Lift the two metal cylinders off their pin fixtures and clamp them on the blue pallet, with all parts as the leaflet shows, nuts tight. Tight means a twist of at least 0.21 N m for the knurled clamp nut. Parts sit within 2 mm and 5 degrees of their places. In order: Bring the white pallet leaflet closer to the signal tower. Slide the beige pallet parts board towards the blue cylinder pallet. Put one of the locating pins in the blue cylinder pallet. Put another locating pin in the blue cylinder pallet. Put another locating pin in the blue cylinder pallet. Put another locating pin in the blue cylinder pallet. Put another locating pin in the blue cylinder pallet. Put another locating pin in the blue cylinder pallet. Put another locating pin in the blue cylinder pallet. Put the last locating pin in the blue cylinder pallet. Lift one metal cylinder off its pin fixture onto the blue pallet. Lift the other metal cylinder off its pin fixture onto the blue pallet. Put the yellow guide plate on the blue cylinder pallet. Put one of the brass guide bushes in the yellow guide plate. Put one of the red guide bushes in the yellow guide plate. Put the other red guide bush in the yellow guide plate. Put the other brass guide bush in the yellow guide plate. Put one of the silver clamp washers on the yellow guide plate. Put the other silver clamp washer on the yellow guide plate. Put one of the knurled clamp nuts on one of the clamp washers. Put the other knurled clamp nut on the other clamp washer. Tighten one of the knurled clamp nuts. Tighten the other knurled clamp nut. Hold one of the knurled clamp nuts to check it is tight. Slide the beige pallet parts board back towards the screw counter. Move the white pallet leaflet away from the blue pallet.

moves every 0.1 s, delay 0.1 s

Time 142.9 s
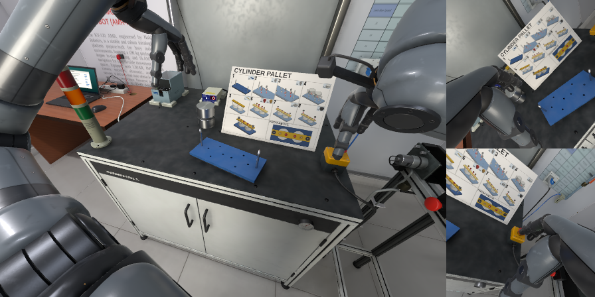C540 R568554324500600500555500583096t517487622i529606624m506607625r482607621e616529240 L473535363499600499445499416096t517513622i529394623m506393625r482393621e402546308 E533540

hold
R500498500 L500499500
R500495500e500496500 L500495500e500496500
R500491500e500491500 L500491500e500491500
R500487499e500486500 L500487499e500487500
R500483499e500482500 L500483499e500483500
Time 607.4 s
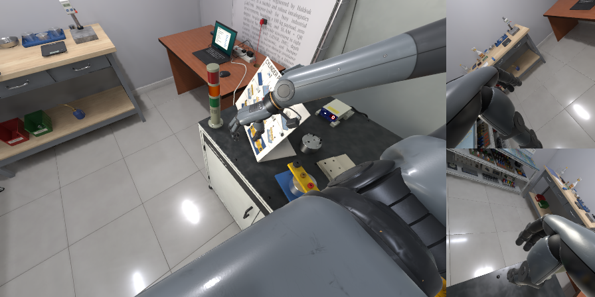C554 R523610343500600500402500518045t516516624i526577625m506577624r487540567e600511297 L372532270500600499547499412096t517513622i529394623m506393625r482393621e387543178 E472554

L502499499 B500500427
B500500427
R501499498 B500500432
B500500440
B500500451
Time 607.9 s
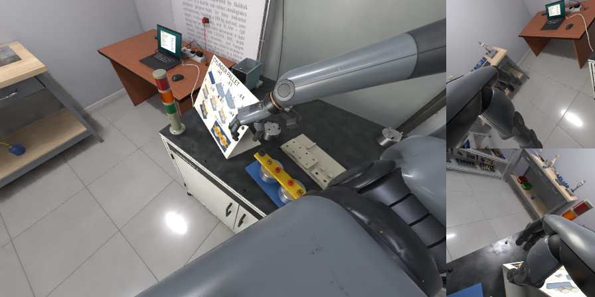C554 R523610343500600500402500518045t516516624i526577625m506577624r487540567e600511297 L372532271500600499547499412096t517513622i529394623m506393625r482393621e386543179 E472554

B500500464
R499500499 L499500498 B500500479
R499499499
R498499499 L499500497
hold
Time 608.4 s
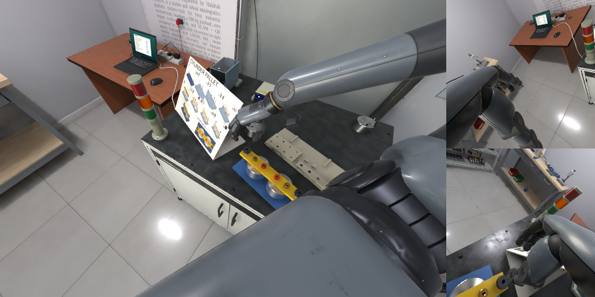C554 R523610343500600500402500518045t516516624i526577625m506577624r487540567e601511294 L372532270500600499547499412096t517513622i529394623m506393625r482393621e385543182 E472554

hold
hold
hold
hold
hold
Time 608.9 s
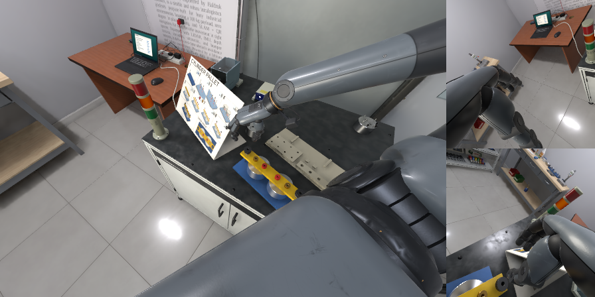C554 R522610343500600500402500518045t516516624i526577625m506577624r487540567e601511294 L372532270500600499547499412096t517513622i529394623m506393625r482393621e386544181 E472554

hold
hold
E486497
E459491
E424483
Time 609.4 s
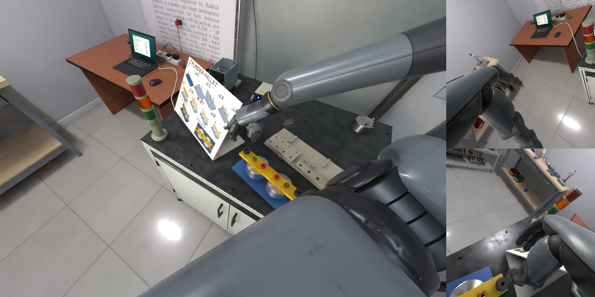C554 R520610344500600500401500515045t516516624i526577625m506577624r487540567e600511297 L371532267500600499550499413096t517513622i529394623m506393625r482393621e387544178 E470554

E396477
E381474
E386476
E409481
E445488
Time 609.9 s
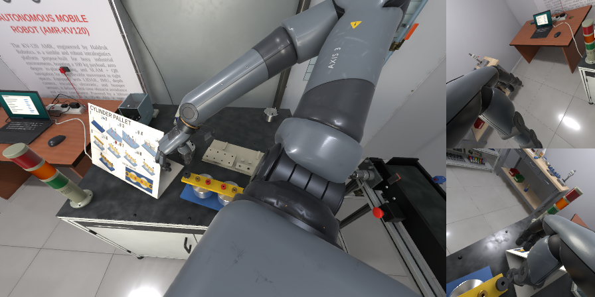C547 R460612335500600500408500461045t516516624i526577625m506577624r487540567e553513337 L373534192501600499587499452096t517513622i529394623m506393625r482393621e432546125 E439547

hold
hold
hold
hold
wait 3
R501500501500501499500
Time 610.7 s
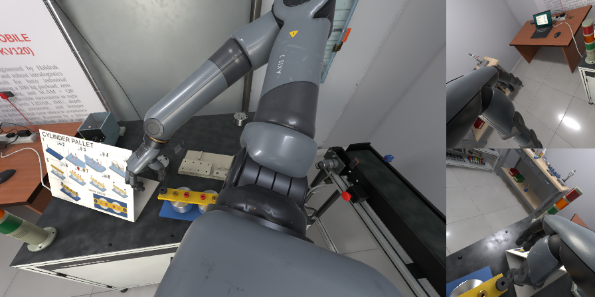C545 R446613327500600500414500449045t516516624i526577625m506577624r487540567e538514342 L380535174501600499593499464096t517513622i529394623m506393625r482393621e448546116 E431545

R502501503500502498500
R504503505499504497500
R506505507499507495500e501501500
R508506510499510493500e502501500
R510506513498512492500e502500500
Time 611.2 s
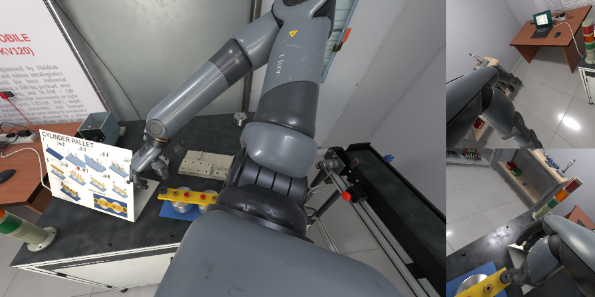C545 R448614330506600499410505456045t516516624i526577625m506577624r487540567e538513342 L380535174501600500593499464096t517513622i529394623m506393625r482393621e448546116 E431545

R512507516498514491500e501499499
R514509518499517490500e501499499
R516510520500520488500e502499499
R516509522500521488500e502499499
R518509524501524489500e502499498
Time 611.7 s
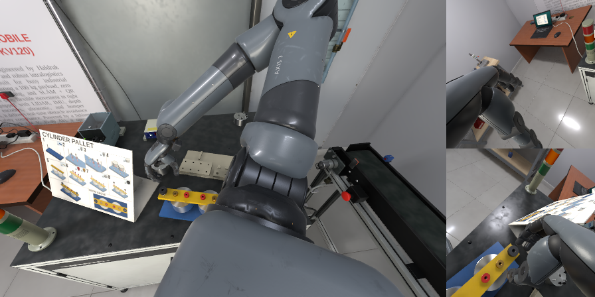C545 R455619338521597492404519482045t516516624i526577625m506577624r487540567e539514342 L380535174501600500593499464096t517513622i529394623m506393625r482393621e448547116 E431545

R519509525502526489500e502498497
R520509526502527489500e502498498
R521509528504529490500e502499498
R521508529505530491500e503499498
R522508530507531493500e503499498
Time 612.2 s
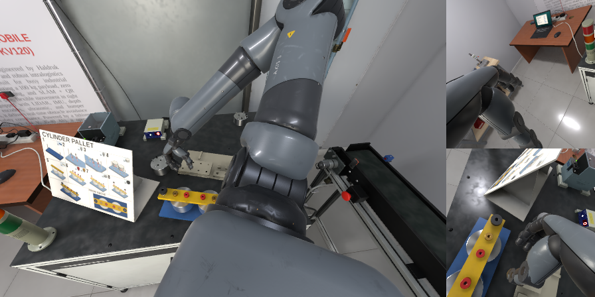C545 R467624353534592480415539534045t516516624i526577625m506577624r487540567e540513341 L380535174501600500593499464096t517513622i529394623m506393625r482393621e448546116 E431545

R522507530508531494500e503498498
R521505530509531496500e502498498
R521504530510531498500e503499497
R521503529511530499500e503499497
R520502528512528501500e503499498
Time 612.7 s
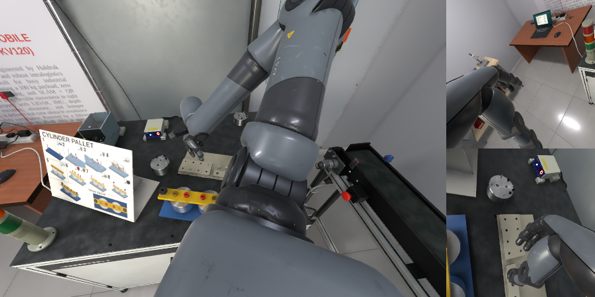C545 R479627369527593475452535580045t516516624i526577625m506577624r487540567e541512339 L380535174501600500593499464096t517513622i529394623m506393625r482393621e448546116 E431545

R519500527512526502500e503499498
R518499525512524503500e503499498
R517499523511522504500e503499498
R516498521511520505500e503499499
R514497518511517505500
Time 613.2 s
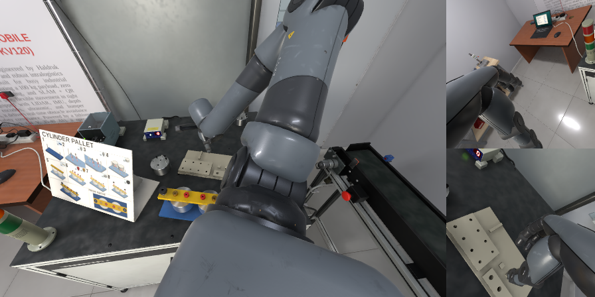C545 R488627383513598486492515599045t516516624i526577625m506577624r487540567e543512338 L380535174501600499593499464096t517513622i529394623m506393625r482393621e448546116 E431545

R511497516510514505500
R510497514508512505500
R508497511507510505500
R506497508506508504500
R505498505504505502500
